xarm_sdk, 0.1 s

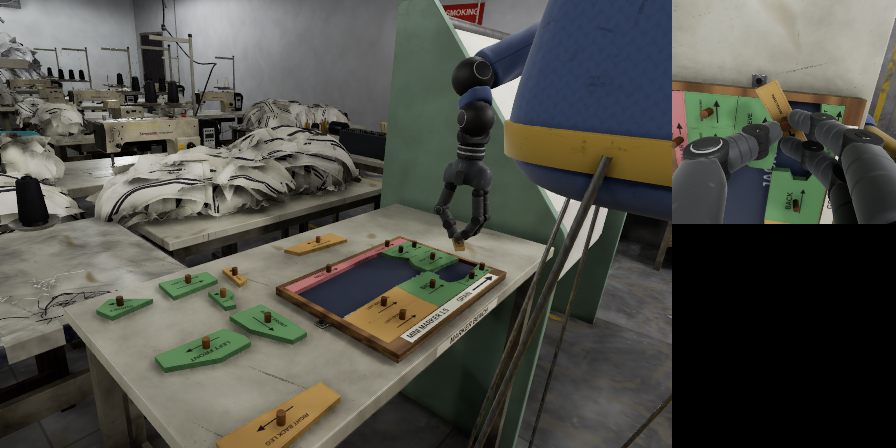R 412 -414 92, 0 0 -100, -100 1 0, 1, tips 0 -13 176, 15 13 179, -15 8 177. Base. Camera 47 505 427, 59 -73 -33, -76 -64 5
arm.set_servo_cartesian([411.7, -413.6, 92.1, 179.9, 0.1, -90.6])
arm.set_gripper_position(5)
arm.move_thumb(0.0, -13.1, 176.5)
arm.move_index(15.2, 13.3, 178.5)
arm.move_middle(-15.2, 7.5, 176.8)
base.move(0.0, 0.0, 0.0)

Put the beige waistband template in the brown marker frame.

arm.set_servo_cartesian([420.3, -392.3, 92.7, 179.9, 0.1, -81.0])
arm.set_gripper_position(0)
arm.move_thumb(0.0, -10.1, 174.4)
arm.move_index(15.2, 7.3, 176.5)
arm.move_middle(-15.2, 7.4, 176.8)
